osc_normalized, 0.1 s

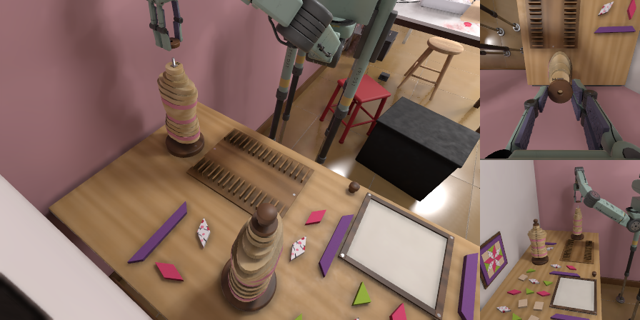R 606 -350 382, 0 0 -100, 98 -19 0, 42. Base. Camera 1150 76 695, -61 -23 -76, -42 91 6

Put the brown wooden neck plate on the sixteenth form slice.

[-0.001, -0.003, -0.037, 0.000, 0.000, 0.000, 0.47, 0.000, 0.000, 0.000]
